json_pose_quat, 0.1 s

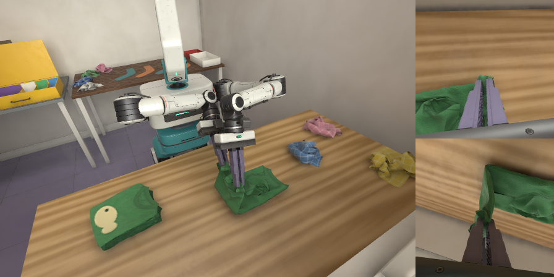R 468 34 935, 76 -11 -65, -1 98 -19, 7. L 578 32 938, 51 -17 -84, 1 -98 21, 7. Base. Camera 964 -215 1450, -76 29 -59, 40 91 -6
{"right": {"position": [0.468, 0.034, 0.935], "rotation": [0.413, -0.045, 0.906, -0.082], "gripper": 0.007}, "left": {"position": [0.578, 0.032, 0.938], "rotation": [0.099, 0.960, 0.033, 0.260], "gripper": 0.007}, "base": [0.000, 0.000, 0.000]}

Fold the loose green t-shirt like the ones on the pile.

{"right": {"position": [0.468, 0.050, 0.937], "rotation": [0.413, -0.049, 0.905, -0.085], "gripper": 0.006}, "left": {"position": [0.578, 0.048, 0.939], "rotation": [0.108, 0.960, 0.036, 0.257], "gripper": 0.006}}
